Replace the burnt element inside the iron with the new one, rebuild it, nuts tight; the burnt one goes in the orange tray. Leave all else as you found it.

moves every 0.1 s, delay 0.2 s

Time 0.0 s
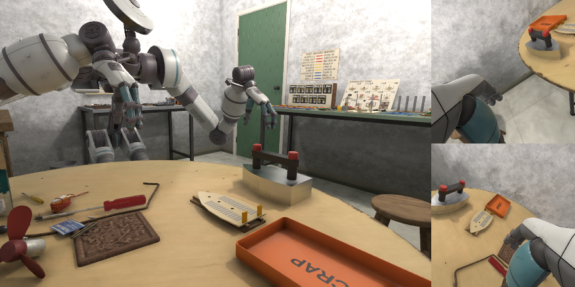C512 R437520425500600500564500423119t521486652i530630654m506630655e317511418 L547536532500600500437500578119t521513652i530370654m506370654e507564627

hold
R500498500 L500498500
R500494500e499491500 L500494500e503489507
R500488500e497483500 L500488500e504480512
R500482500e497478501 L500483501e504475513
R500479501e497476501 L500480500e504473511
R500476500e498474501 L500475499e506469510
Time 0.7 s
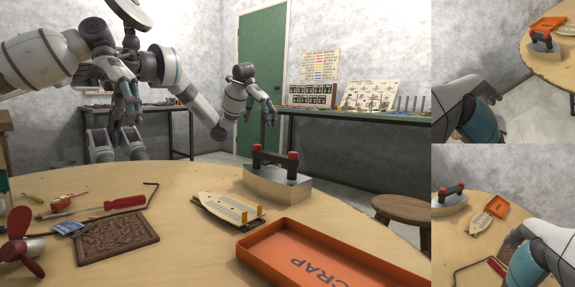C512 R437516425500600500564500423119t521486652i530630654m506630655e317507418 L547532532500600500437500578119t521513652i530370654m506370654e509559629

R500472500e499472500 L500472500499500500500e508467509
R500475500e499475500 L500475500e505472508
R500478500e498477501 L500478500e503475505
R500480500499500500500e498478502 L500479500e502476505
R500479500e498477501 L501479500e502475505
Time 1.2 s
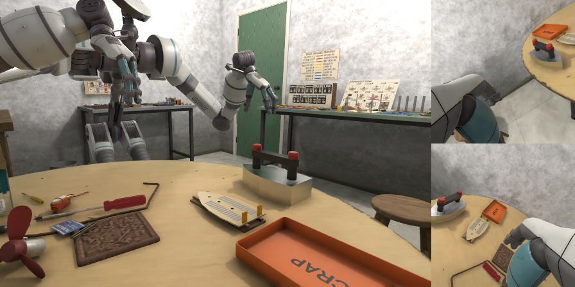C512 R437502425500600500564500423119t521486652i530630654m506630655e317493418 L547518532500600499437501578119t521513652i530370654m506370654e512543634

R500478500e498477501 L500478500e503475505
R500478500e498478502 L500479500e502476504
R500479500e498477502 L500479500500500499500e501476504
R501478500e498476502 L500478500e501475505
R500478500500500499500e497476502 L500478500e501474505
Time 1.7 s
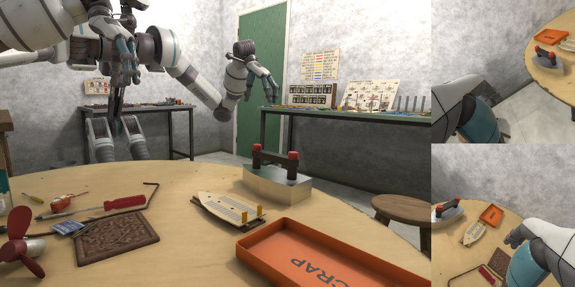C512 R436490425500600499564499423119t521486652i530630654m506630655e316481418 L547506532501600499437501577119t521513652i530370654m506370654e514529636

R500478500e497476502 L500478500e501474505
R500479500e498476502 L500479500e501475504
R500479500e498476502 L500479500e500475504
R500479500e498476503 L500480500e500475505
R500479500e497476503 L500479500e499474506
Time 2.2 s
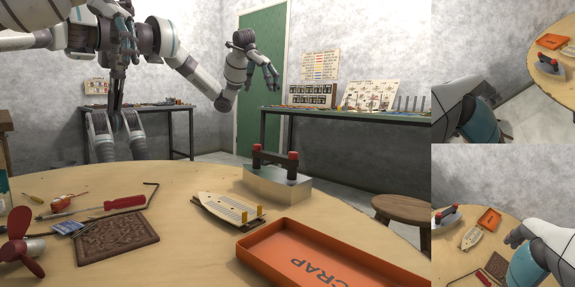C512 R437478425501600499564499423119t521486652i530630654m506630655e315468419 L547494532501600499437501577119t521513652i530370654m506370654e515515639

R500481500e497475504 L500480500e498473506
R500481500e496474505 L500481500e498472507
R499484500e495474505 L500484500e497473509
R500489500e495477506 L500489501e495476509
R500495500501500501500e497486505 L499495501500500501500e496482508
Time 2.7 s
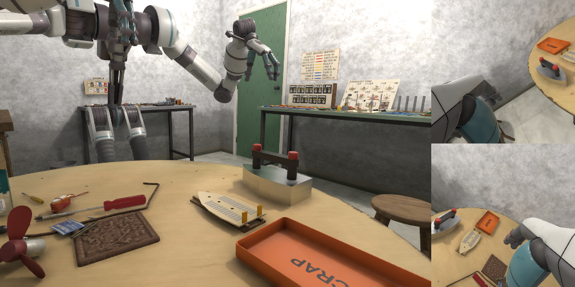C512 R437467425501600499564499423119t521486652i530630654m506630655e314454421 L547483532501600499437501577119t521513652i530370654m506370654e514500642

R500500500e499495502 L500500500e499489506
R500503500
L500499500500500500500
L500497500
hold
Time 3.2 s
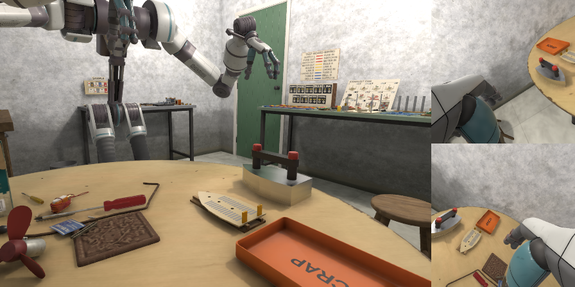C512 R437467425499600500564500423119t521486652i530630654m506630655e312448423 L547483532500600500437500577119t521513652i530370654m506370654e513492646

hold
B504503494
B512509485
B520516474
B528521464
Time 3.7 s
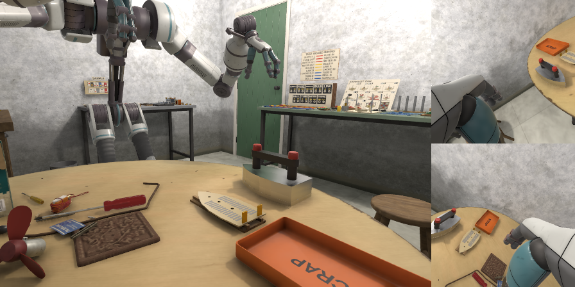C512 R435466425500600500563500422119t521486652i530630654m506630655e312448424 L547482530500600500438501578119t521514652i530370654m506370654e514492645

B535526456
B540529450
B543531446
B544532444
B544532443
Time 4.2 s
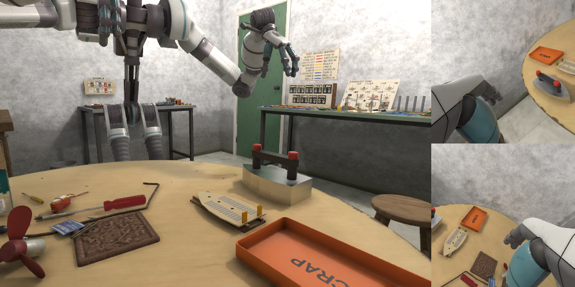C512 R433466412500600500550500413119t521486652i530630654m506630655e310448429 L560482498500600500451500587119t521514652i530370654m506370654e541492620

B543531445
B539528450
B534524457
B527520465
B520515474
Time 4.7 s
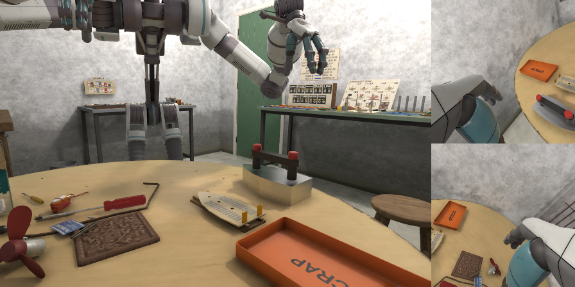C512 R426466396500600500531500405119t521486652i530630654m506630655e308448438 L567482455500600500469500595119t521514652i530370654m506370654e574492577

B512509484
hold
hold
hold
hold
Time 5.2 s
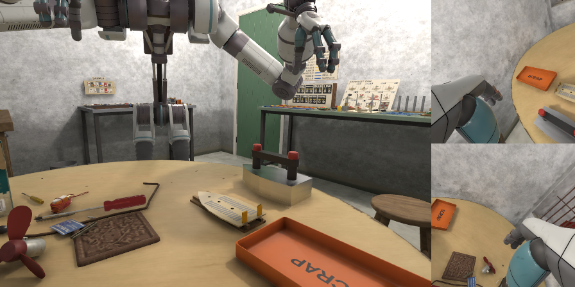C512 R422466390500600500525500403119t521486652i530630654m506630655e308448442 L567482440500600500476500597119t521514652i530370654m506370654e585492557

hold
hold
hold
hold
hold
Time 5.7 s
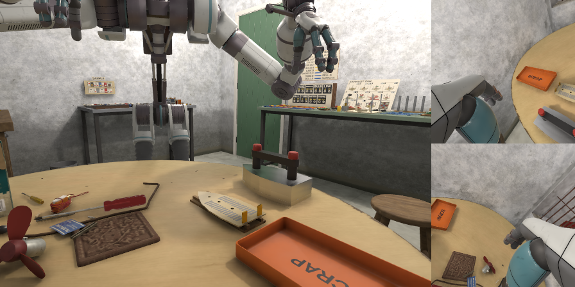C512 R422466391500600500525500403119t521486652i530630654m506630655e308448442 L567482440500600500476500597119t521514652i530370654m506370654e584492558

hold
hold
Li498500500m500512500
Li495500500m500542491
Li493500499m501567464
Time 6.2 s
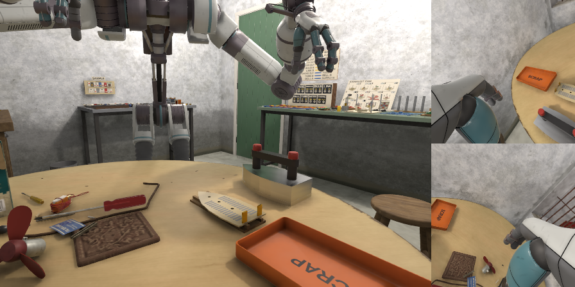C512 R422466391500600500525500403119t521486652i530630654m506630655e308448442 L567482440500600500476500597119t521514652i530370654m506370654e584492558

Li494500499m502560445
Lm501532454
Lm501509473
Lm501502489
hold
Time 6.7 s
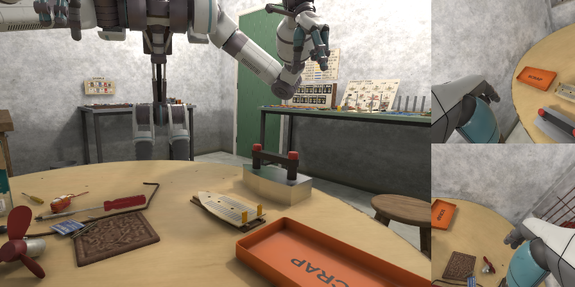C512 R422466391500600500525500403119t521486652i530630654m506630655e308448442 L567482440500600500476500597086t521514652i522371653m508445600e584492558

hold
L497504500500502500500t500499500i499507502
L494508500500504500500t500496501i499512502
L491514500500506500500t500493501i500514501
L488518499500508500500t500490501i500512500
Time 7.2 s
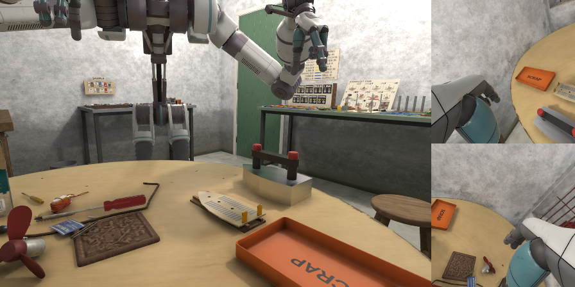C512 R422466391500600500525500403119t521486652i530630654m506630655e308448442 L566483440500600500478500597083t522513652i521374654m508446593e584492558

L485522499500510500500t500489501i500510500
L483524499500511500500t500489500i500510500
L482527500500512500500t499489500i500511494
L481527500500512501500t500489500i502511488
L481527500500512501500t500491498i503510484
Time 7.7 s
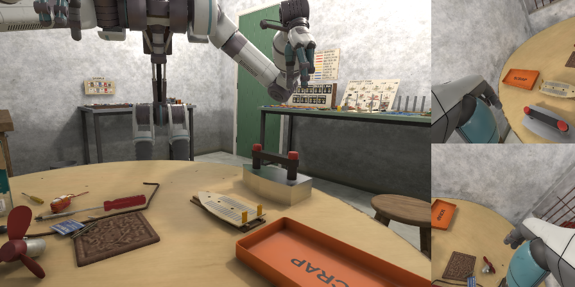C512 R422466391500600500525500403119t521486652i530630654m506630655e308448442 L558494440501600500495500600058t522498653i521394654m508446593e581496562

L482527499500512500500t501490491i503509486
L482527499500512500500t502489485i501505492e491509506
L482526499500512501500t502490482i500503497
L481527499500513501500t501491488i500503500
L481527499500513500500t500496494
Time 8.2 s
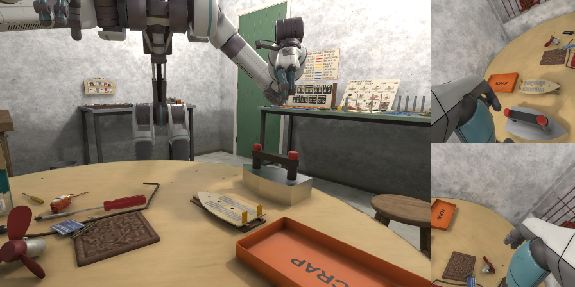C512 R422466391500600500525500403119t521486652i530630654m506630655e308448442 L548509440500600500518500598032t523480642i525409635m508446593e577500566

L482527499500512500500t500497498
L483525500500511501500
L485521500499510501500t500498500
L488517499499508500500t500499500i500501500
L491513500500506500500t501497499i501504499m500500498
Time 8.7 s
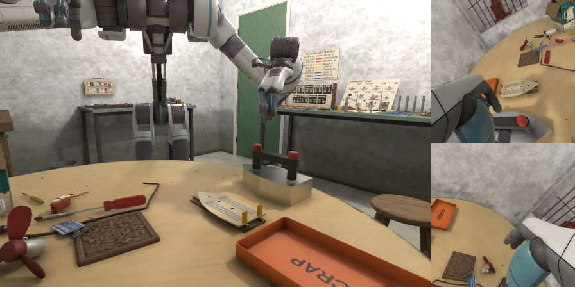C512 R422466391500600500525500403119t521486652i530630654m506630655e308448442 L538523439500600500540500592024t524473633i525412635m508446593e575502567

L494509500500504500500t500499500i500500499m500499500
Lt500499500i500499500
L499501500m500500501
L500500500
hold
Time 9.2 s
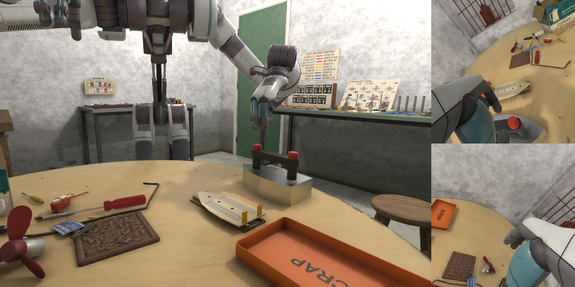C512 R422466391500600500525500403119t521486652i530630654m506630655e308448442 L535528439500600500547500588022t524471633i525413635m508445593e573503567

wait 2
L499502499500505500500e500501496
L498506498500512500500t501495499i501505499m500500498
L496510496500519500500t500499500i500501500m501500500
L496511494500525500500t500496499i500504499m500500499
L496513494501527501500t501490497i502510496m500500497
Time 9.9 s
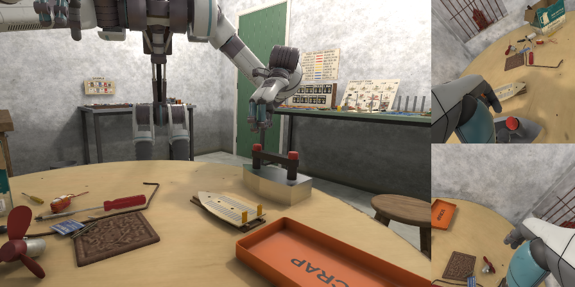C512 R422466391500600500525500403119t521486652i530630654m506630655e308448442 L534530439500600500558500582019t524469633i526415635m508446592e574503566

L495512495501526501500t500501500i500501500m500500501e503499475
L496509496500520501500t500503501i500497501
L497506497500513500500
L499503499500506500500i499497501
hold
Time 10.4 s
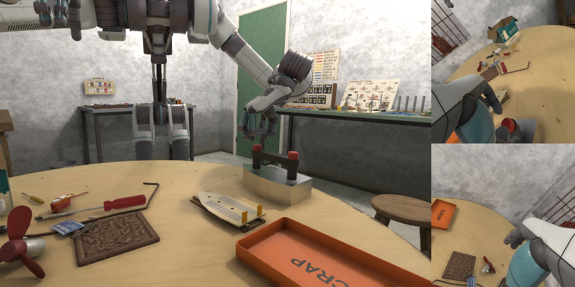C512 R422466391500600500525500403119t521486652i530630654m506630655e308448442 L532536436500600500587500550016t524468632i526417634m509446593e577501555

L500500500
hold
hold
hold
L500502500500507500500
L499504500500515500500
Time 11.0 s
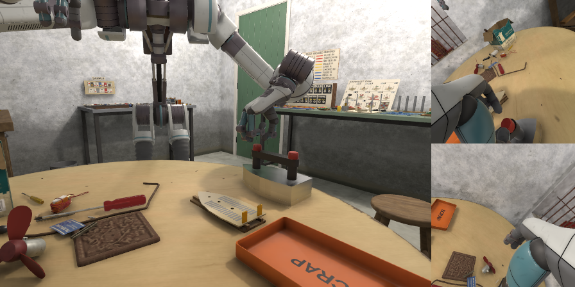C512 R422466391500600500525500403119t521486652i530630654m506630655e308448442 L532536436500600500588500547018t524469633i525415635m509446593e577501553

L499507499500523500500
L499510499501529500500
L499510499501531500500
L499509500500530500500t500499500i500502500
L499507500500524500500t500495500i501505500
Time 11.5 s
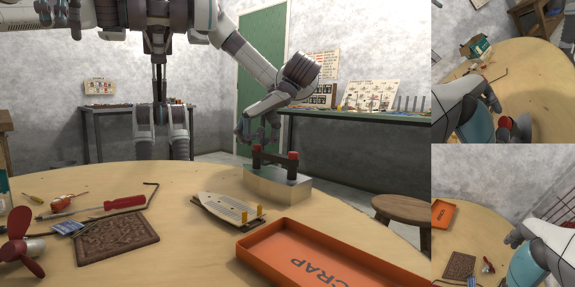C512 R422466391500600500525500403119t521486652i530630654m506630655e308448442 L531540436500600500599500511018t524469633i525415635m509446593e578500544

L499504500501517500500t500492500i501508500
L499502500501509499500t500490500i501505500
Lt500500501i500501500
Lt500502499i500501499m500500499
Lt500500498i500504498m500500496
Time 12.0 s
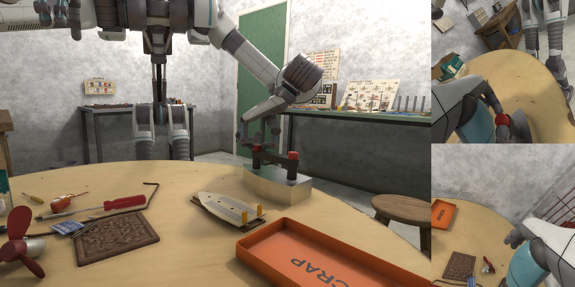C512 R422466391500600500525500403119t521486652i530630654m506630655e308448442 L531542436500600500597500478010t524463634i526420635m509446593e577499533

L500501500500495500500t501496497i501506497
L501500500500475500500i501505498m500500496
L502500500500454500500t500494499i501506499m500500496e499508547
L502499501499445500500t500495499m500500496
L502499502499444500500m500500496e492511557
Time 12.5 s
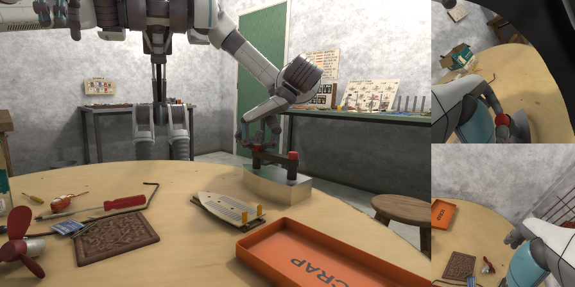C512 R422466391500600500525500403119t521486652i530630654m506630655e308448442 L531543436501600501600499503010t525464632i526422634m509446589e577499537

L502500502499446500500m500500496
L501500501498448500500e475520545
L501500502498448499500m500500496
L500500502499447499500e448538526
L500500502499447499500
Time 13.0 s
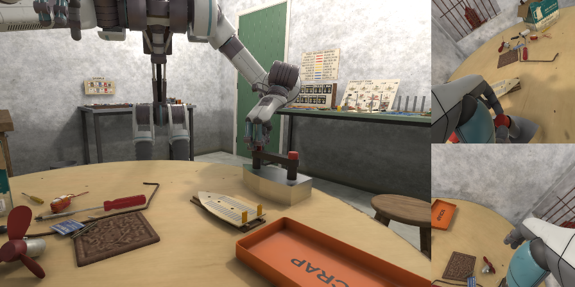C512 R422466391500600500525500403119t521486652i530630654m506630655e308448442 L532543436499600501551499586010t524464633i526422635m509445583e571507563

L500500502499447498500m500499498
L499501502500446498500
L498500502500445498500
L498500502501449497500
L498500501501469497500
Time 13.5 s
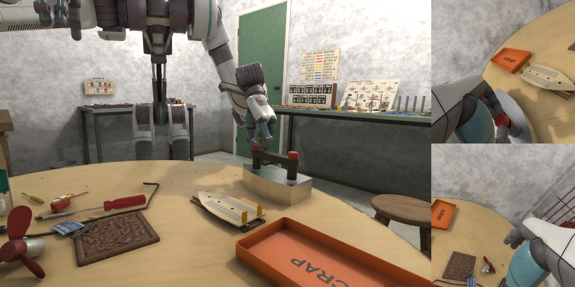C512 R422466391500600500525500403119t521486652i530630654m506630655e308448442 L532543437498600500455499589011t524464633i526422635m509444579e537528569

hold
hold
hold
L499500500500499500500t501497499i500504498
L499500500500497500500t500499500i500501500
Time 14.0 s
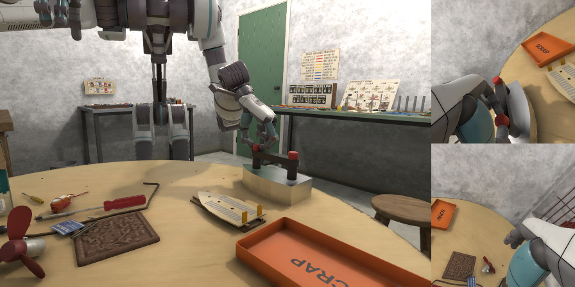C512 R422466391500600500525500403119t521486652i530630654m506630655e308448442 L532542437500600500425500567011t524464633i526422636m509444579e517535561

Lt500501500i500499500
L500501500501502499500
L500501500501522500500t500501500
L501501499500543500500t500502500i500499500
L502500499499553501500t500504500i500497500
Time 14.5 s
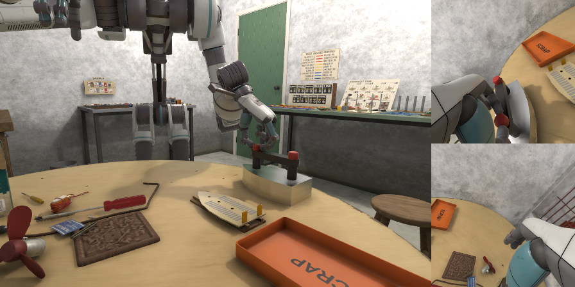C512 R421466391500600500525500403119t521486652i530630654m506630655e308448442 L531543437500600501428500569012t524465633i526420636m509444579e516536560

L501499500499555502500t500505500i499493499m500501505
L501499499500555502500t500503500i499493499m500502508
L500499498500554502500t501500500i499496499m500502509
L500500497500553503500i500500501m500500508e561455485
L500500498500552503500t500499500i500502500m500499506e545464474
